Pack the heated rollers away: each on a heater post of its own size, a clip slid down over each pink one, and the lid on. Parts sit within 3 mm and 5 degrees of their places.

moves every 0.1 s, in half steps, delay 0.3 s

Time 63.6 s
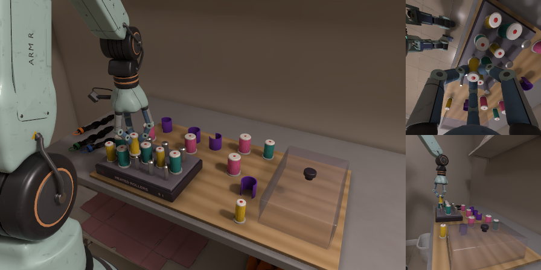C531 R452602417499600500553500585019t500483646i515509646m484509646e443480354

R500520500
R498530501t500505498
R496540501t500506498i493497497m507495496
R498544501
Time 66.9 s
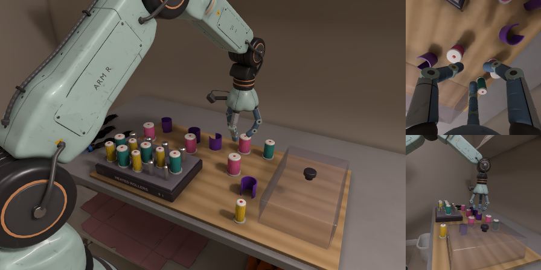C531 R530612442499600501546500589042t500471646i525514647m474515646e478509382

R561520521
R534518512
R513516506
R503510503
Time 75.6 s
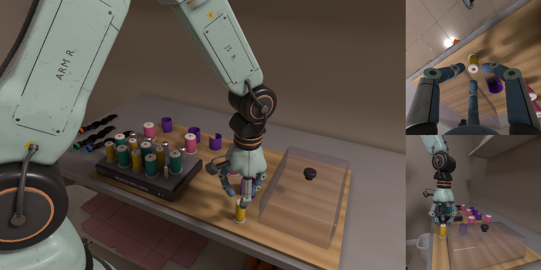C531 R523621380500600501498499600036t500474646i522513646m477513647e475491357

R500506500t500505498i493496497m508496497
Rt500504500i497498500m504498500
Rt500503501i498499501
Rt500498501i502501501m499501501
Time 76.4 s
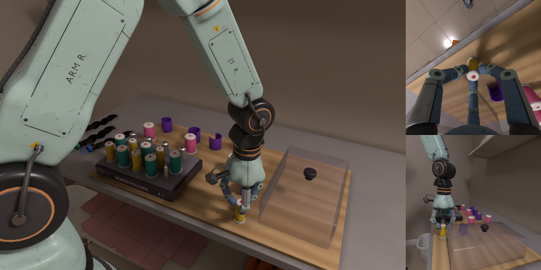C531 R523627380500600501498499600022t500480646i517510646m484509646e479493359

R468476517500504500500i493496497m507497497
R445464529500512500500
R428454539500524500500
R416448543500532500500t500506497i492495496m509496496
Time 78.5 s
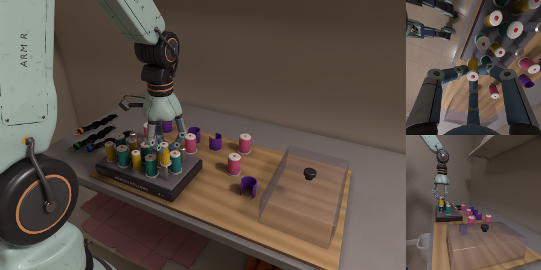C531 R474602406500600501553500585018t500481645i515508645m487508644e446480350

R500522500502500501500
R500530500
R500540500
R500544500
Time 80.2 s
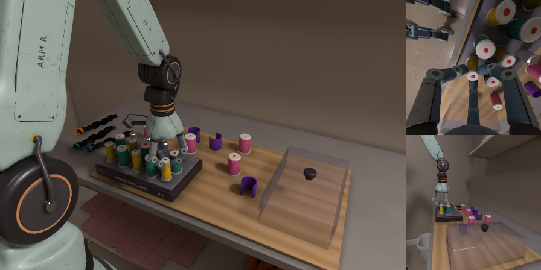C531 R475613406500600501553499585022t500479645i517509645m485509645e451483359

R596512548498470499500t500497499i506503500m493504501
R608522552500464500500t500495500i506504501m492504501
R610524550501462498500t500494501i507504501m492505501
R606526549501466498500t500493501i507505501m492505501
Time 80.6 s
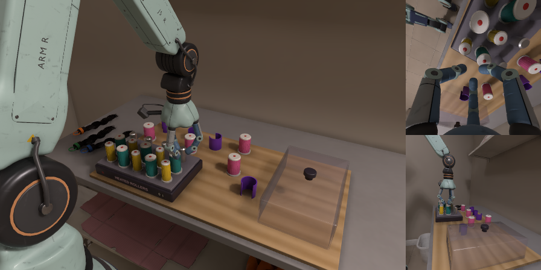C531 R487609412499600501540500592026t500477645i518510645m484509645e453484359

R601526547501468498500
R583522538502476499500
R561518527502484499500
R537516517501492498500
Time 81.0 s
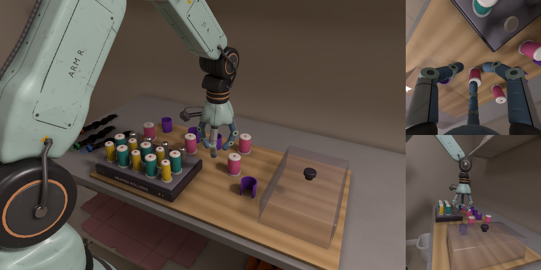C531 R511614423499600500514500599044t500469646i526515646m474515646e467494371

R518512510
R507506504
R502502501m499500500
hold
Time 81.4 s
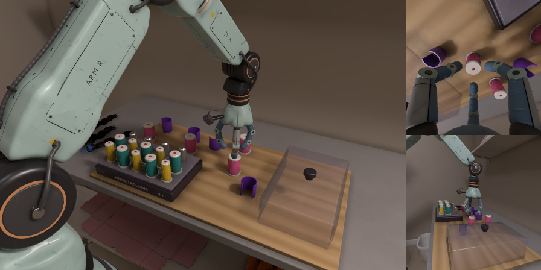C531 R522618429499600500504500600049t500467646i528516646m472516646e476503377

hold
R500510500
R500522500
R500532500t500504499i495497499m505497499
R500536500t500504500i497498500m503498500
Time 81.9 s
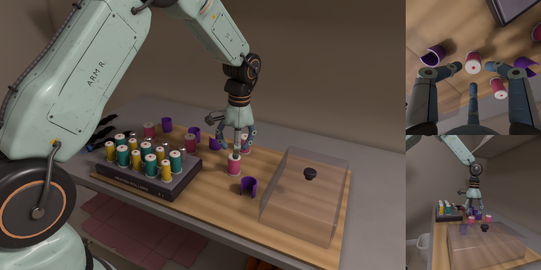C531 R523619429500600501504499600049t500467646i528516646m471516646e477504378

R500526500i496498499m504498499
R500514500t500502501i498499501m502499501
R498506499t500504501i497498501m503498501
hold
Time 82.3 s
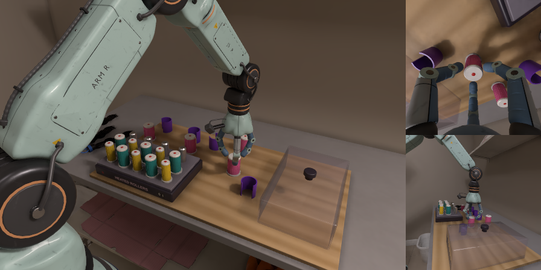C531 R523626429499600500504500600042t500471646i525515646m474515646e479507380

Rt500502499i498499499m502499499
R502500501t500507497i491495496m509495496
Rt500512496i486492494m515492494
Rt500513495i485491493m516491493
R498496499i485491493
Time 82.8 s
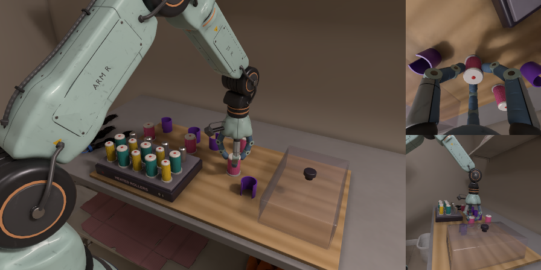C531 R523627429500600501504499600036t500474647i523513647m477513647e479508380

R496476501i486492494m513491494
R491454503t500510496i488493495m512492495
R475434507m511492495
R452420513t500509497i489494496
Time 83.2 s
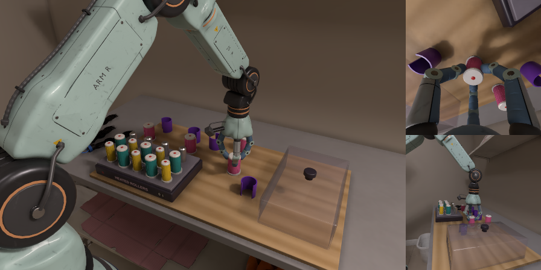C531 R523627429500600501504499600031t500476646i521512645m479512646e479508380

R427428520m510493496
R405440523500500500500i490494496
R389456529t500508497i491495496m509494496
R382470531t500507497i492495497m508494497
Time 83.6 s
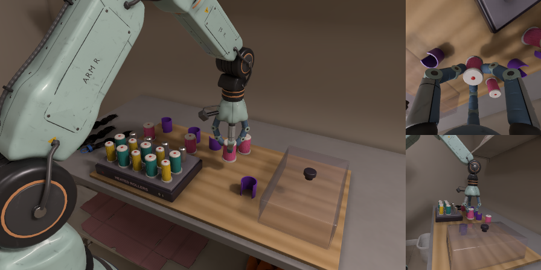C531 R517613431500600501504499600031t500476646i520512646m479512646e472500376

R377482534i493496497m508495497
R375490533m507495497
R374494535t500506498i494496498
R375496533t500507497i493495497m508495497
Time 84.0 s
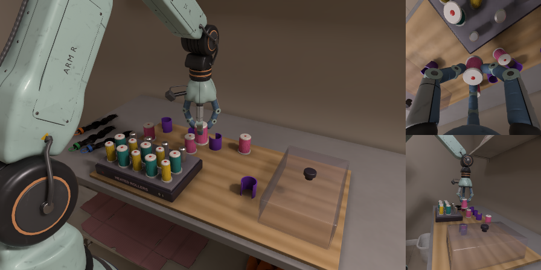C531 R494603436500600501504499600032t500476646i520512646m479512646e459492373

R377496534
R386498530
R406502526
R434504518t500509497i491494496m509493496
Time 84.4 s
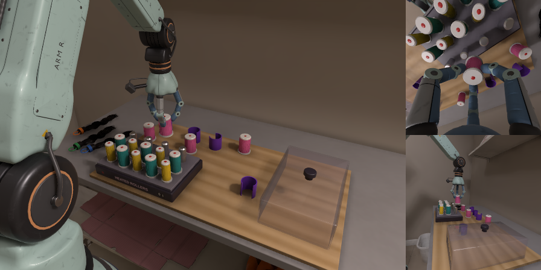C531 R466601443500600501504499600032t500476646i521512646m479512646e449490373

R459504511m510493496
R477506508i490494496
R491504503i491494496m509493496
Rt500508497
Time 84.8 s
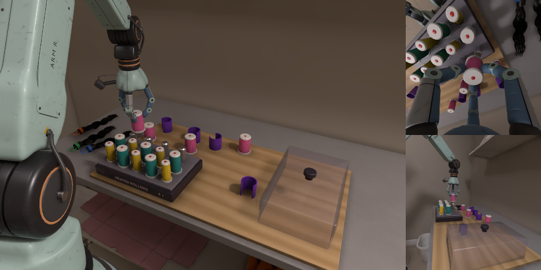C531 R445601449500600501504499600032t500476646i521512646m479512646e442491376

R500500500i492495497m508494497
Ri493495497
Rt500507497m507495497
R499500496
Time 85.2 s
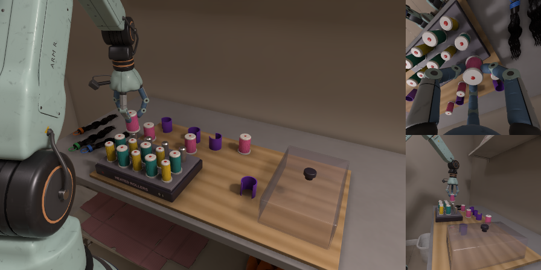C531 R442602450500600501504499600032t500476646i520512646m479512646e441492377

R498502493t500507498
R497506495t500508497
R499512498t500509497i492494496m508494496
R500518500i492495497
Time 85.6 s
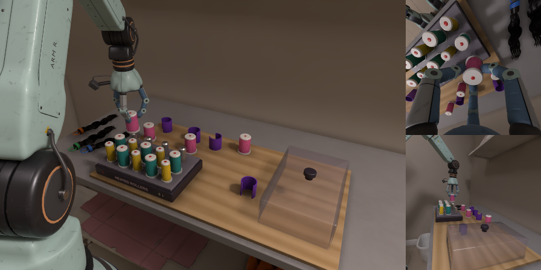C531 R442602449499600501504499600032t500475646i521512646m479512646e441492377

R500520500t500508497i493495497m507494497
R501530502
R501540504
R501542504
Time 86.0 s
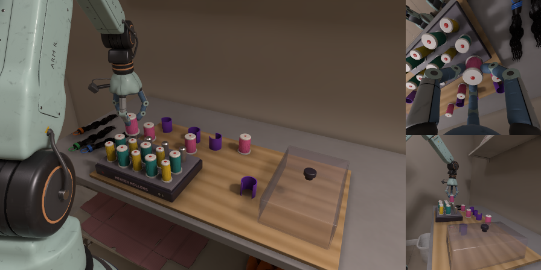C531 R441605449499600501504499600032t500475646i521511646m479512646e441492378

R499540504t500506498i495496498m505496498
R499530502t500502499i498499499m502498499
R500516500t500499500i501501500m499500500
Rt500497500i503502500m497502500
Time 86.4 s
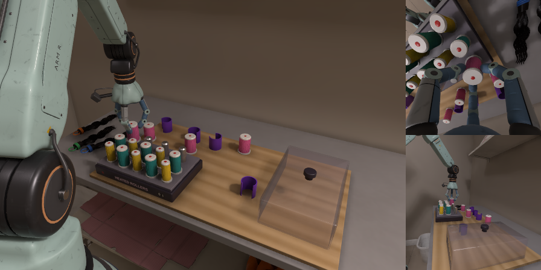C531 R442613449499600501504499600032t500475646i521511646m479512646e441495382

R500500500t500496500
R500498500
Ri502501500m498501500
Ri502501500m499501500
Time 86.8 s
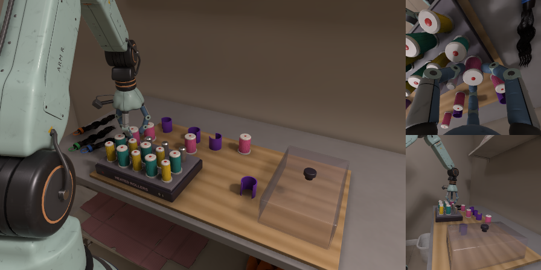C531 R442617449499600501504499600035t500474646i522513646m477512646e441497384

Rm499501500
R500498500
R501482502t500499500
R503466509
R507456525
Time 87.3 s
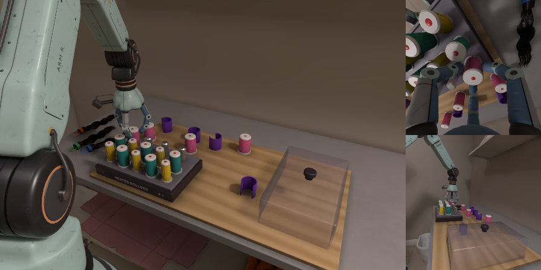C531 R442617449499600501504499600042t500471646i525514646m475514646e441497384

R511458545t500498500i502501500m498501500
R519480568
R522502586t500497500i503502500m497502500
R523524589
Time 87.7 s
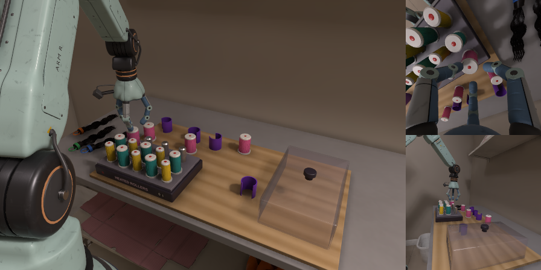C531 R443609453499600501504499600043t500470646i525514646m474514646e441496382

R520536577
R513542552
R506538527
R503528511
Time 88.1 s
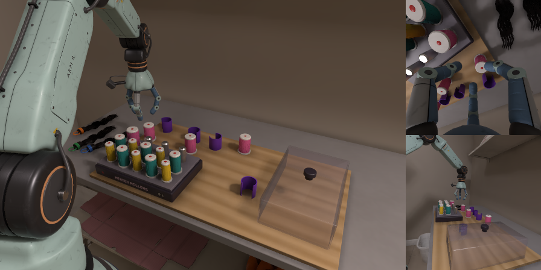C531 R447611471499600500504500600049t500467646i528516646m471516646e443506393

R501518504
R499510502
R500504500
hold
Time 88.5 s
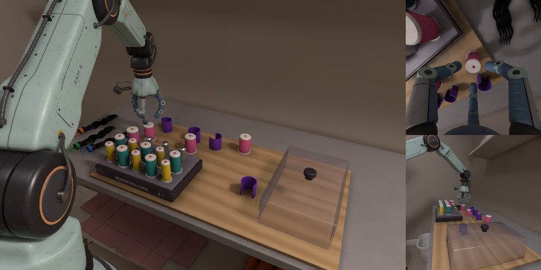C531 R449618477499600500504500600050t500467646i529516646m471516646e444515400

hold
R500510500
R500522500
R500532500t500503499i496498499m505497499
R500536500t500504500i497498500m504498500
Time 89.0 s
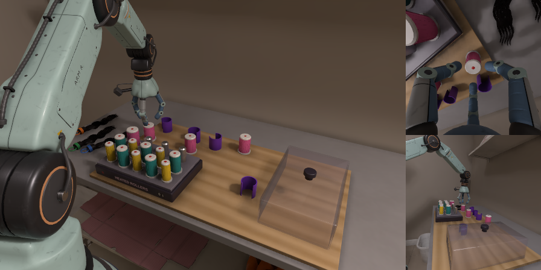C531 R449619477499600501504499600050t500467646i529516646m471516646e444515401

R500528500t500502500m503498500
R500514500t500506499i493496498m507496498
R500506500t500504501i497498501m504498501
Ri497499501
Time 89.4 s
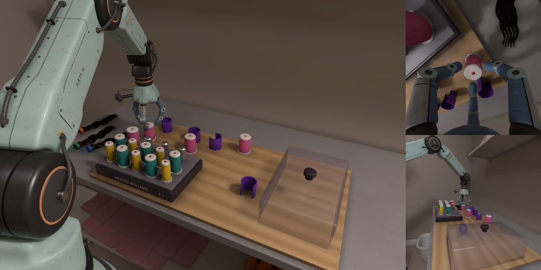C531 R449625477499600501504499600045t500469646i526515646m474515646e444518403

Rt500503501i499499501m498502501
Rt500503499i496498499m505498498
Rt500505497i493496496m508495496
Rt500502498i496497498m505497498
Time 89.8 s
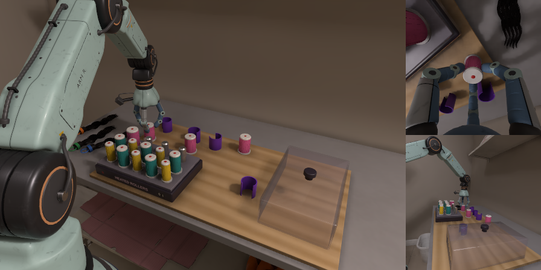C531 R449627477499600501504499600036t500473647i523513646m478513647e444519403

R500498500t500504498i494496497m506496497
R501478498t500507498i492496497m508495497
R500452492500504500500
R503424476500514500500i492496497
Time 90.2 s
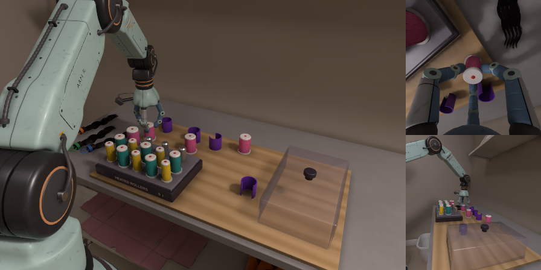C531 R449627477499600501504499600034t500474646i521512646m479512646e444519403

R508406459500524500500m509495496
R514408433498530499500t500507497i491494496m510495496
R517422409498534499500t500508496i490493495m511494495
R520440393498534499500t500510496i488492495m512493495
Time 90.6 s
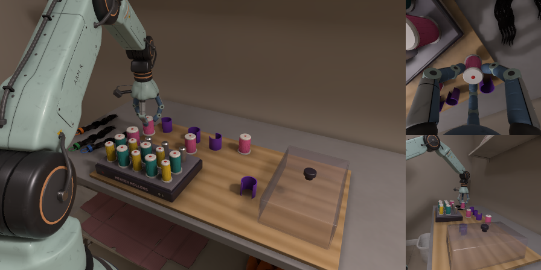C531 R449617475499600501509499600033t500475646i521512645m479512646e444512399

R520460391498530501500t500510496i487492494m513492494
R515490415498522501500
R509512442498514499500
R505522468498508499500
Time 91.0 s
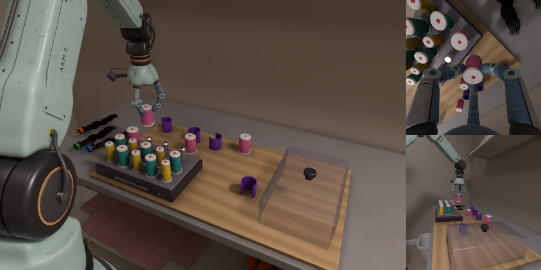C531 R453600456500600501532499595032t500475645i521512645m480512646e445495381

R502518488
R501512496
R500504500
hold
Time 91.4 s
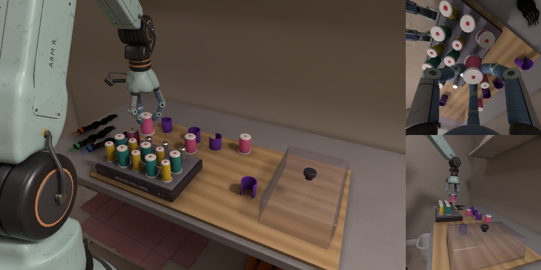C531 R455601443500600501544499590032t500475645i521512645m480512645e445489372

hold
R501506502
R503514503
R503518503
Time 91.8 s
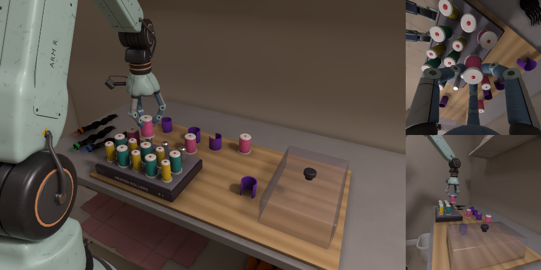C531 R455602442500600501544500590032t500475645i521512645m480512645e445489372

R502520501
R500530500
R498540499
R498542499
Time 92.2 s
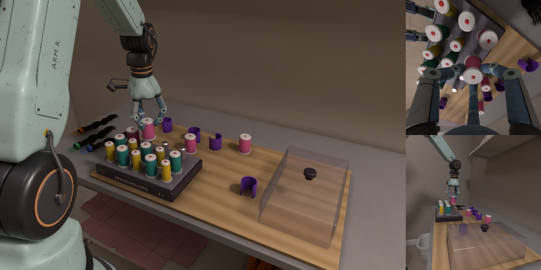C531 R456605443500600501544500590032t500475645i521512645m480512645e446490374

R500538500t500509496i489493495m511493495
R500528500t500508497i491494496m509494496
R500516500t500505498i494496497m506496497
Rt500502499i498499499m502499499
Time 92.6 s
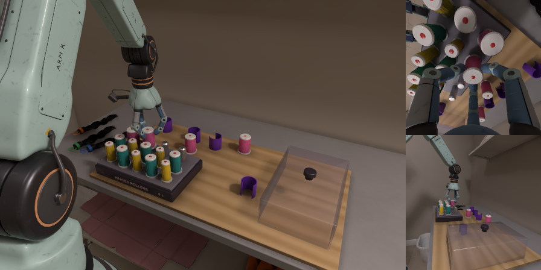C531 R456614443500600500544500590032t500475645i521512645m480512645e446493378

Rt500499500i501501500m499501500
R500500500t500498500i502501500m498501500
hold
hold
hold
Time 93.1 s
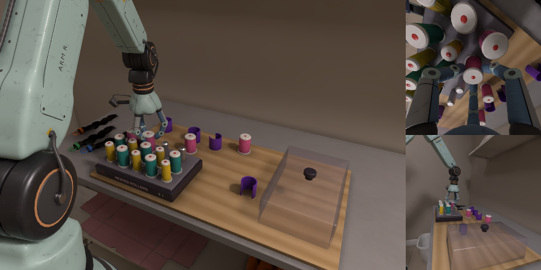C531 R456616443500600501544500590036t500473645i523513645m478513646e447495380

R502480501i501501500m498501500
R506460502t500499501i502501501m498501501
R520460508m498501501
R538474518t500497501i503502501m497502501
R563498532
R583520542t500496500i503502500m496502500
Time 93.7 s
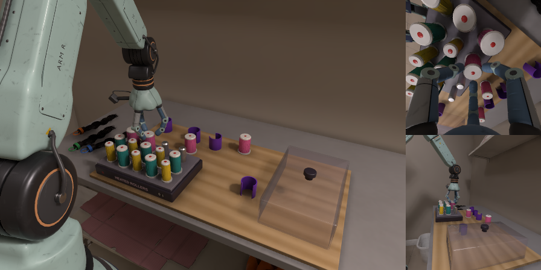C531 R456612443500600501544499590039t500472646i524513645m476514646e447493378

R595532546
R590532542m498501500
R572528532i501501500
R549522523
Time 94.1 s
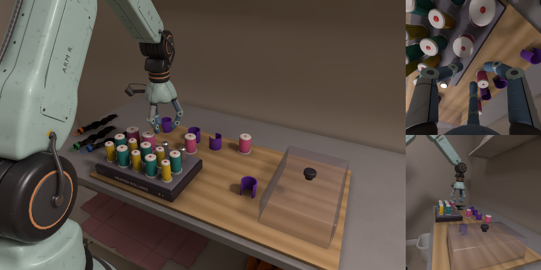C531 R469611449499600500544500590045t500469646i527515646m473516647e452497382

R529516515
R517512507
R507508504
hold
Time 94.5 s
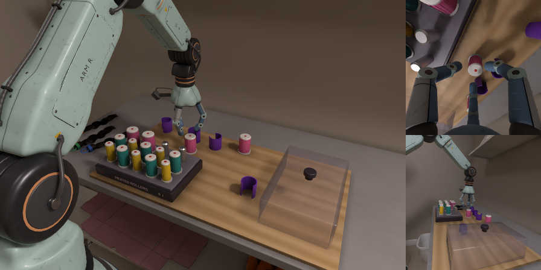C531 R485617457499600500544500590049t500467646i528516646m472516646e460506390

hold
hold
R498510499
R498522499m501500500
